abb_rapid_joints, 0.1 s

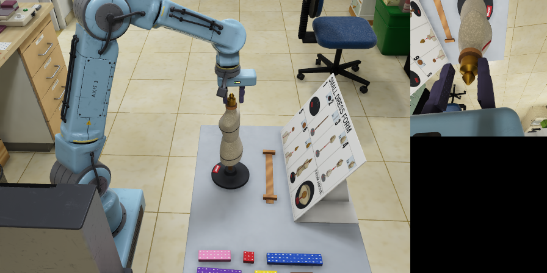R joints 36 17 -21 105 -12 69 -84, 333 -357 323, 0 0 -100, -9 100 0, 34. Torso joints 541. Base. Camera -571 -374 971, 75 7 -66, 7 -100 -3
MoveAbsJ [35.6,17.4,-21.4,104.8,-11.6,69.4,-84.4], vmax, fine, tool0;
g_MoveTo 34.3;
Set_torso [540.5];
Set_base [0.0,0.0,0.0];

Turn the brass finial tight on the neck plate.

g_MoveTo 0.3;
Set_base [0.1,0.0,0.0];
